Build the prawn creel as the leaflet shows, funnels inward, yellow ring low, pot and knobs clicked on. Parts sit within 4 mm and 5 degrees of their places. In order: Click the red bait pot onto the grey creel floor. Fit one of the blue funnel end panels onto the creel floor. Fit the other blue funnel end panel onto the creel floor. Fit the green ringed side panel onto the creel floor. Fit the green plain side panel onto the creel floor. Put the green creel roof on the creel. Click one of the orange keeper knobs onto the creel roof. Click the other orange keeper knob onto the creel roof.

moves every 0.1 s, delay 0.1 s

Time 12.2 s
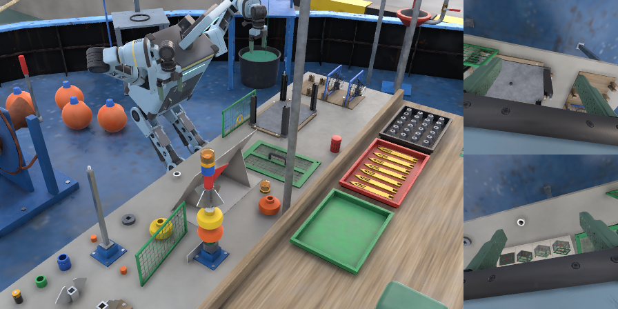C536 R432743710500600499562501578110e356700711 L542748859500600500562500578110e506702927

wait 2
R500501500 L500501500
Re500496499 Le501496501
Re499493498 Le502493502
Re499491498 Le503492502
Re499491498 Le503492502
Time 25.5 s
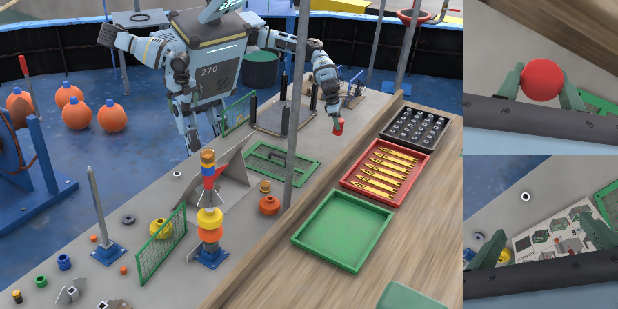C536 R449743678500600499583501556110e378668698 L637789718532594487462500407049e609726800

L500479500
L500490500
hold
hold
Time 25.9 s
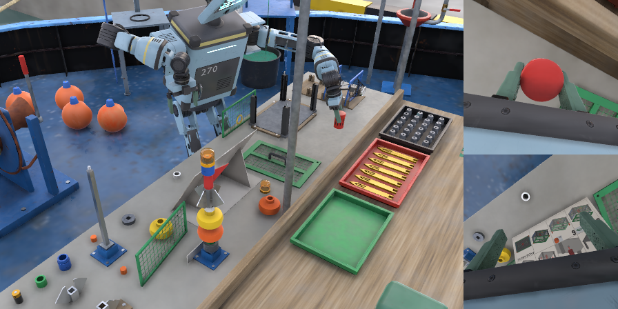C536 R449743678500600499583501556110e378668698 L636781718532594487462500407049e610722801

hold
B499502502
B498508509
B497516519
B496524527
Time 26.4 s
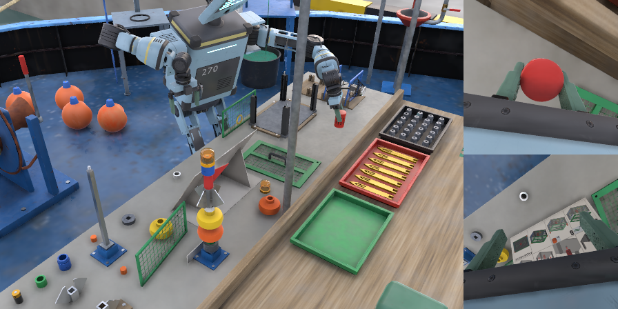C536 R452744679500600499582500558110e379668698 L639781722532594488464500407049e611722803

B495529533
B494530535
B494529534
B495525529
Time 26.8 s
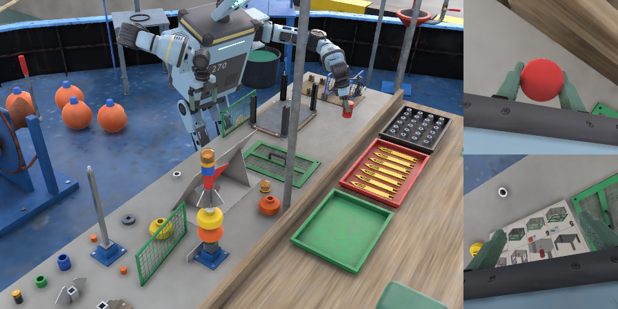C536 R470743686500600499577501564110e397668698 L653782745533594490472500404049e617722824

B497519522
B499510512
B500505506
B500506508
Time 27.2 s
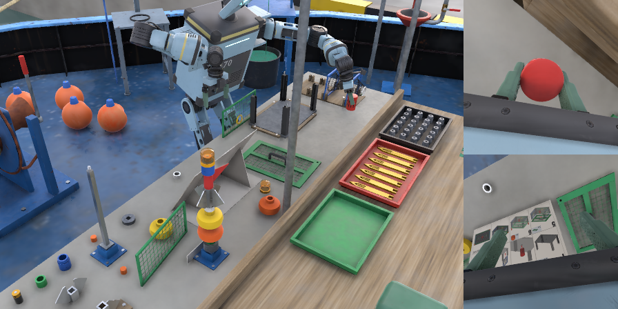C536 R484743692500600499572501569110e410668700 L662782764533594492479499402049e621722841

B500514516
B499522525
B499529531
B500531534
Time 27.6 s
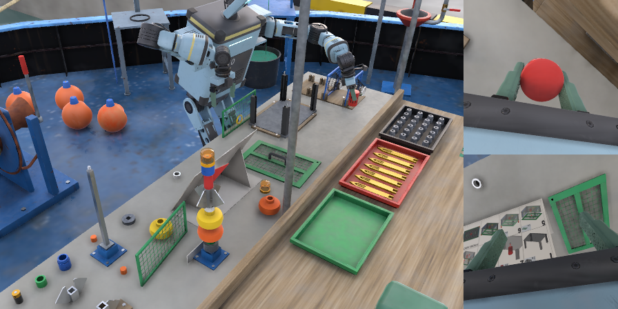C536 R495744697500600499568500573110e419668700 L669782778534594495484500401049e624722850

B500530534
B499526530
B499521523
B500513515
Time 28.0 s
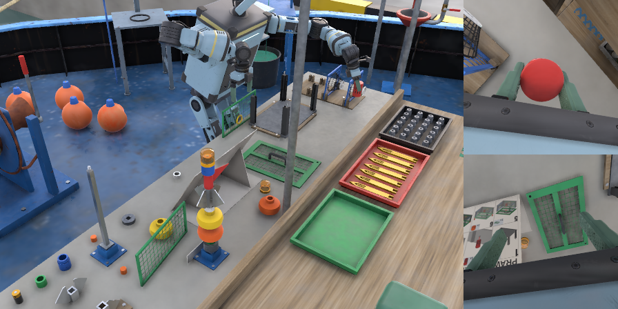C536 R515743707500600499561501580110e439668703 L680782805534594497494500400049e628722873

B500505506
hold
hold
hold
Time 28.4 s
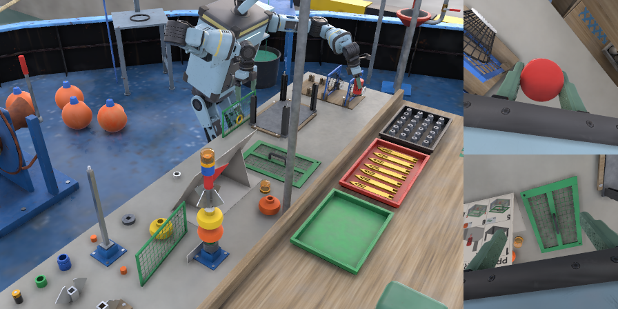C536 R518744709500600499559501581110e445668705 L682782809534594498495500400049e629722879

hold
hold
hold
hold
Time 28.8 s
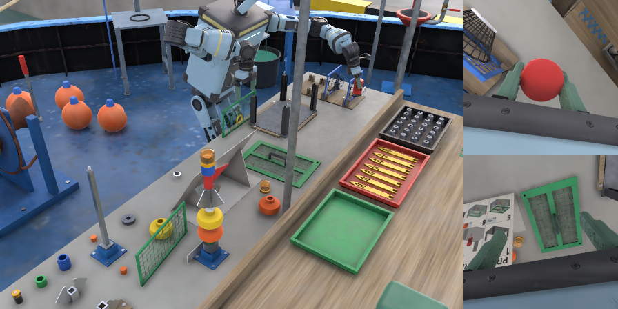C536 R518743709500600499559501581110e444668704 L682782809534594498496500400049e629722879

L490498495500498500500
L479497490500495500500
L467496484500493500500
L460495480500491500500
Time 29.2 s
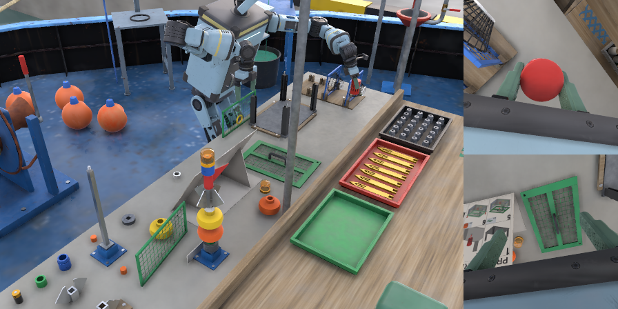C536 R518743709500600499559501581110e444668705 L677781807534594499499500400049e629722878

L455495477500490500500
L453495477500490500500
L453495478500490500500e500499478
L453496480500489500500e500499476
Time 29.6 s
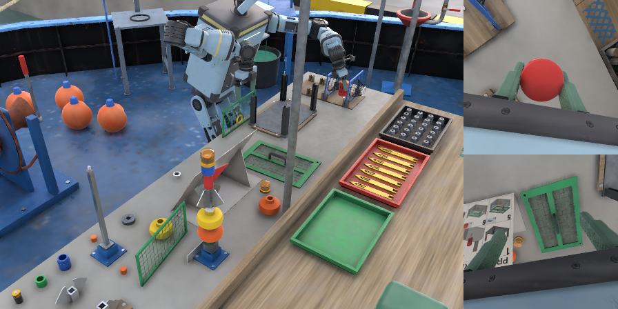C536 R518743709500600499559501581110e444668705 L656779797535594505515499401049e629723872

L452498482500489501500
L450502485501489501500
L449502488500489500500
L448505491500489500500e495507476
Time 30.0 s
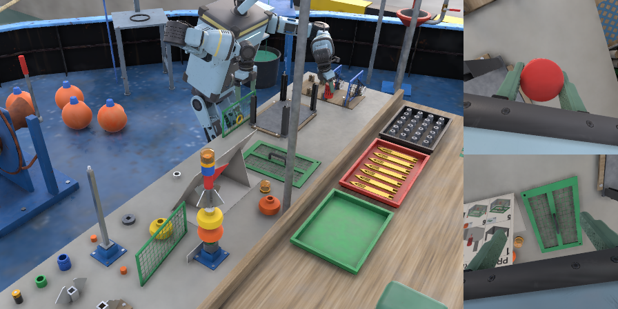C536 R518743709500600499559501581110e444668705 L635778790533594511531500405049e628724862

L449507494500489500500e496497476
L449510497500489501500e497487475
L449512501500489501500e496485475
L449513504500490500500e494494476
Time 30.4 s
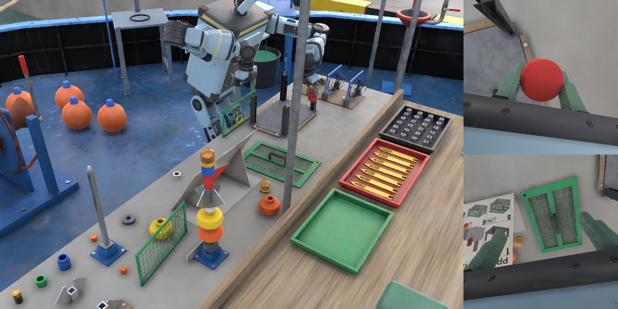C536 R518744709500600499559501581110e444668705 L612782788531594515546500411049e626723851

L450515506500490500500e493497476
L450517508500490501500e491505476
L451516508500490501500e489505474
L452517508500490501500e487505473
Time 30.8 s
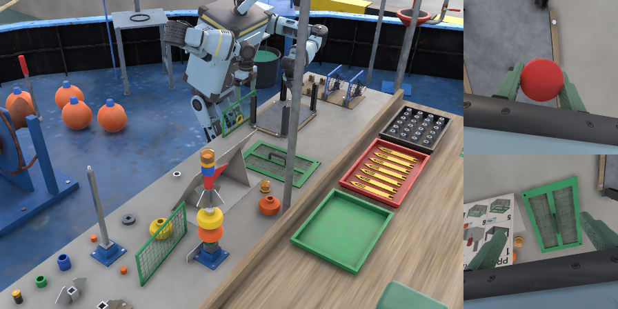C536 R518743709500600499559501581110e444668705 L591788791528594520558500419049e623722840

L458519507500491500500e487511477
L466522507500492500500e488518483
L480523505
L493521503500498501500
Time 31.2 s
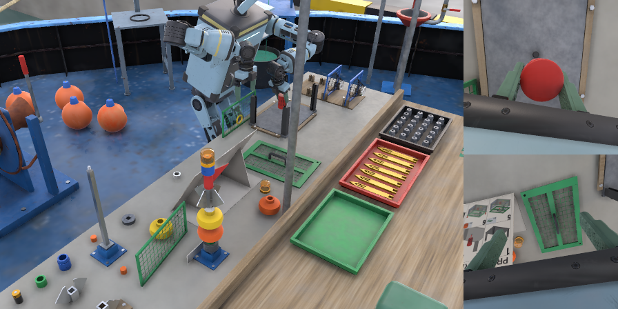C536 R518744709500600499559501581110e444668705 L574797795526594523568500426049e617727831

L499513502
hold
hold
hold
L506505505
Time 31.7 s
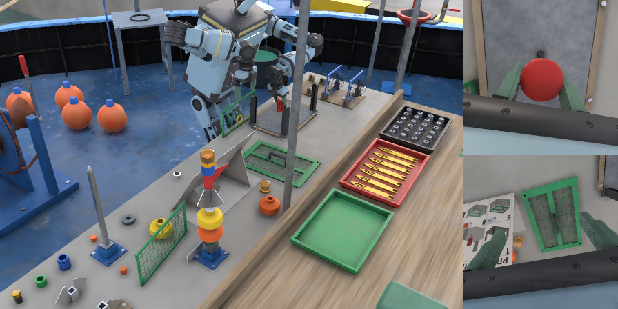C536 R518743709500600499559501581110e444668705 L573802795525594524568500427049e616731830

L512511510
L514515512
L512515511500500501500
L507513507
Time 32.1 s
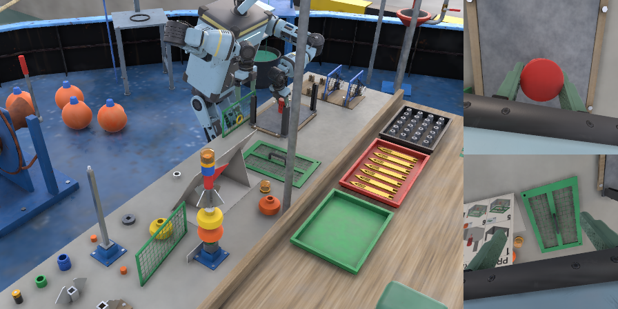C536 R518743709500600499559501581110e444668705 L577806799525594524568500427049e618732835

L503511502
L500510500
L499509500
L500505500
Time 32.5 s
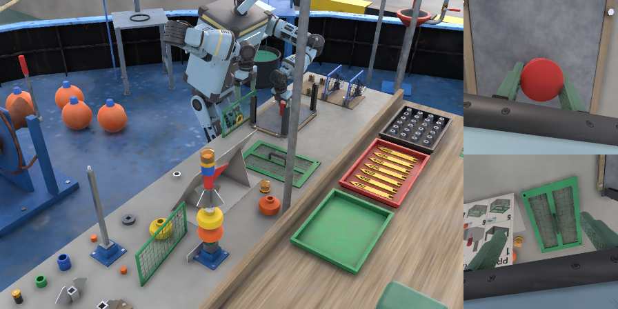C536 R518743709500600499559501581110e444668705 L579811800524594524568501427049e619734837

hold
hold
L500500500
L500501500
L500505500
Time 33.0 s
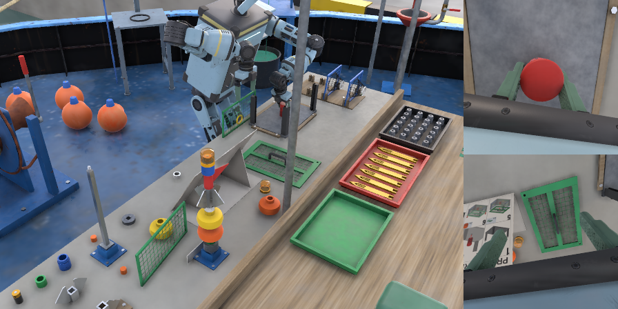C536 R518743709500600499559501581110e444668705 L579813800524594524568501427049e619735837

L501509501
L501511501
L501513502
L501514502
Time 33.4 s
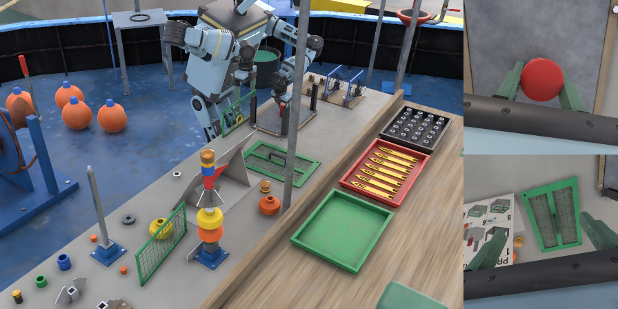C536 R518743709500600499559501581110e444668705 L579814801525594524568501427049e618736837

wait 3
L501510500
L500507500
L500504499
L499500499
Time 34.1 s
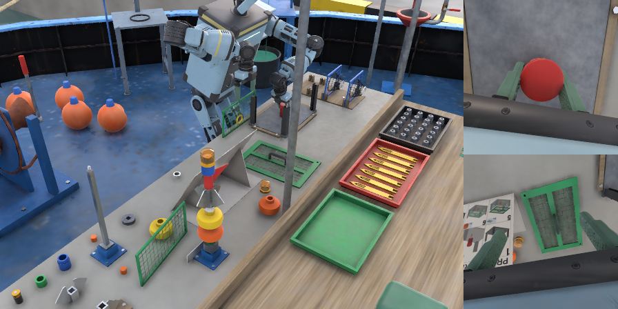C536 R518744709500600499559501581110e444668704 L579814801525594524568500427049e618736837

L499499499
L499498499
hold
hold
hold
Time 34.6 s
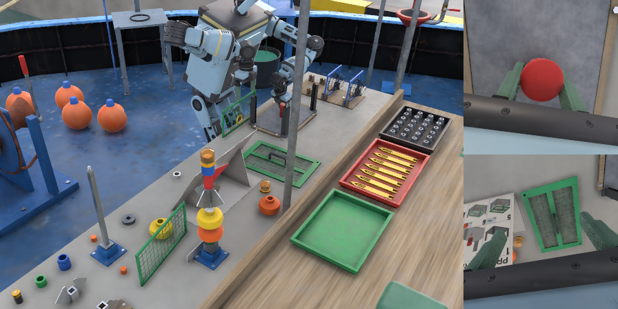C536 R518743709500600499559501581110e444668705 L579814801525594524568500427049e618736837

L500499499500500500519
L500499500
L500500500
hold
hold
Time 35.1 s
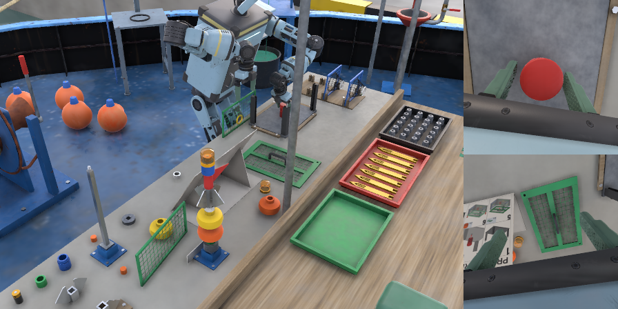C536 R518743709500600499559501581110e444668705 L579814800525594524568500427068e618736837

hold
hold
hold
L500488500
L500476501e505484499
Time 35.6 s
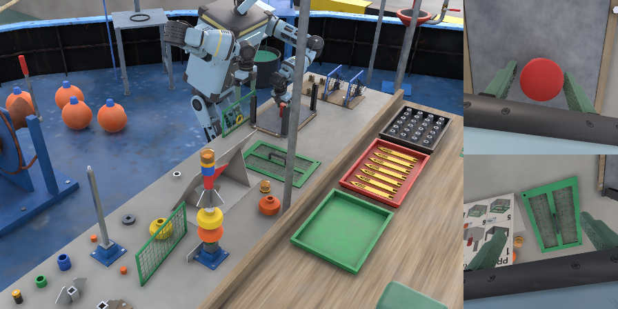C536 R518743709500600499559501581110e444668705 L579814801525594524568500427068e618736837

L501466502
L503464505500500500497
L510470514500499501500
L518480525499498502500
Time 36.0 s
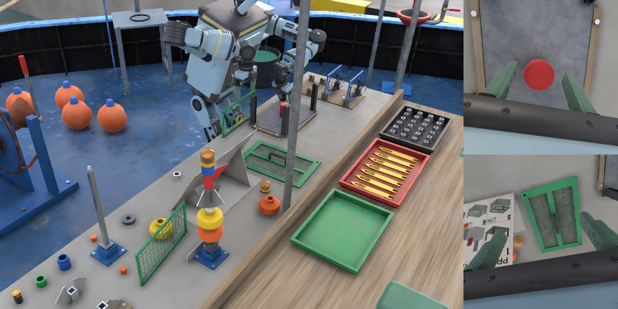C536 R518743709500600499559501581110e444668705 L580801802525594523568500427068e621728838

L525485534498498503500
L528486539498498503494
L529487541498498504500
L530486541498498504497e504481569
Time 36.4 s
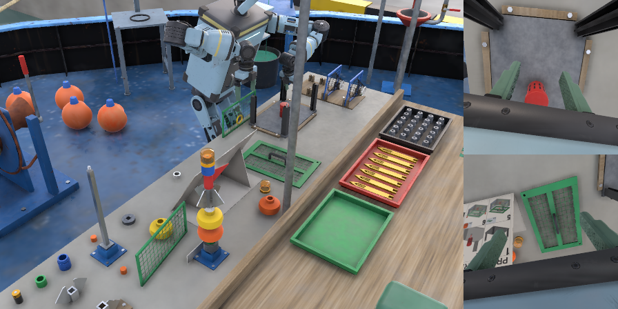C536 R518743709500600499559501581110e444668705 L591792817520596521571501429059e628722859

L531486541498498503500
L531486540498498503497
L533486539498497503500
L535486537498497503497
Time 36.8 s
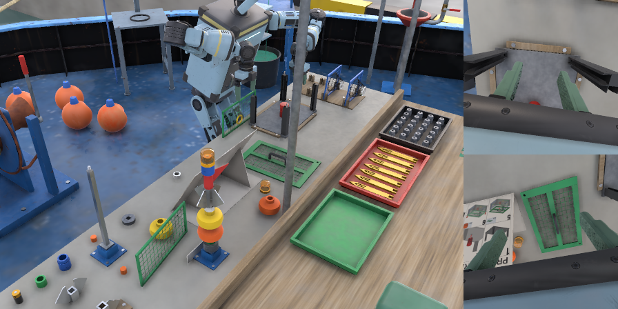C536 R518743709500600499559501581110e444668705 L605786834514597518573502431053e628715889

L537486535497498503500
L539486532497498503497
L541485530498497503500
L542486528498498503496
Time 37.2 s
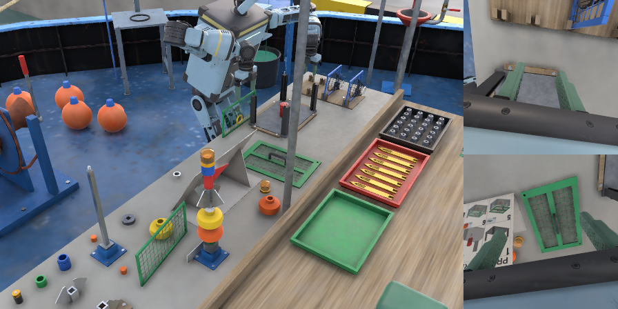C536 R518743709500600499559501581110e444668704 L622780849508599514575503434047e618712915

L544486526498498503500
L546486524498498503497
L547485522498498502500
L547486520497498502497
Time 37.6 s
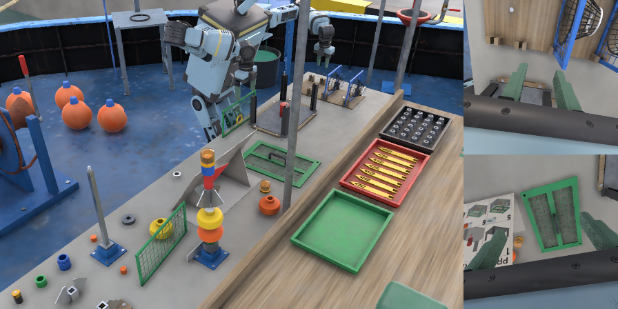C536 R518743709500600499559501581110e444668705 L641773860503599511577505436040e611711925

L547486518497498503500e503493497
L548486518498497503497
L547486517498498502500
L543488517498498502500
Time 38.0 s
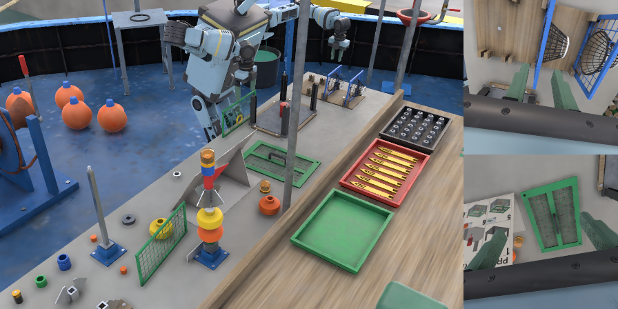C536 R518743709500600499559501581110e444668705 L662767868498600506579505439034e612709923

L535490514498498501500
L524493509499499501500
L512496505
L504499501
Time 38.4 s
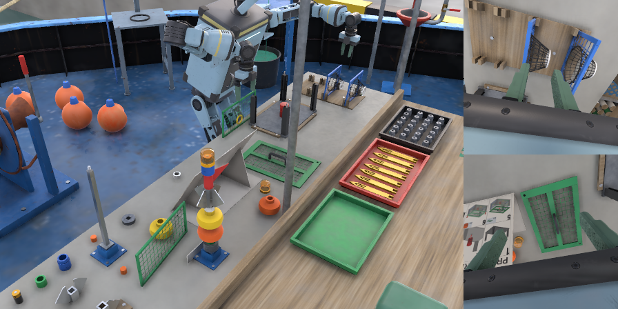C536 R518743709500600499559501581110e444668705 L675763873495600503580506440034e616708918

hold
hold
L505506492
L510513482
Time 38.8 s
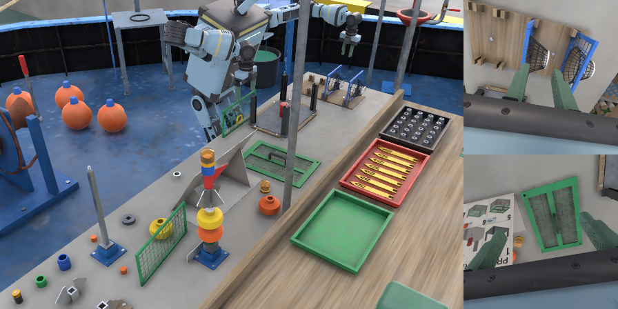C536 R518743709500600499559501581110e444668705 L675763873496600504580506440034e616708917

L516520472499500500500
L520524466
L521526463e519505459
L520525464500500499500e516504458
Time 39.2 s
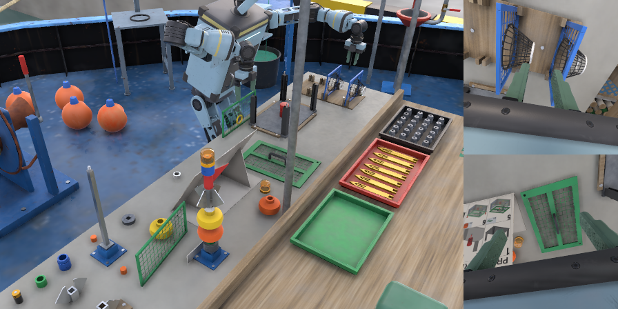C536 R518743709500600499559501581110e444668705 L683772860495600503580506440034e622710906

L516519471e511506466
L511513480499500499500
L505508491
L502501497
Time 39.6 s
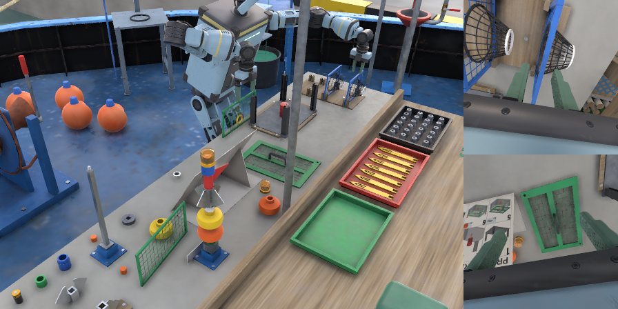C536 R518744709500600499559501581110e444668704 L688780849496600502580505440034e628712891

hold
hold
L500503500
L500507500
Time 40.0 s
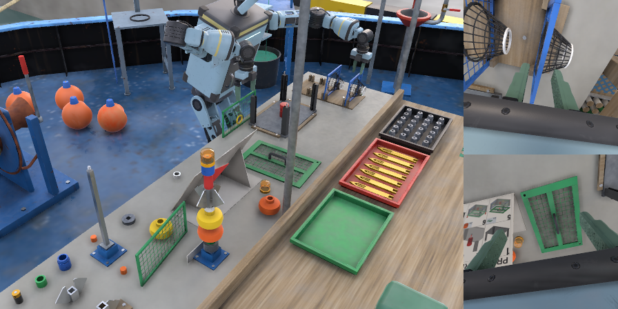C536 R518743709500600499559501581110e444668705 L689780848496600502580504440034e628712890

L500513500
L500518500
L500519500
L500515500
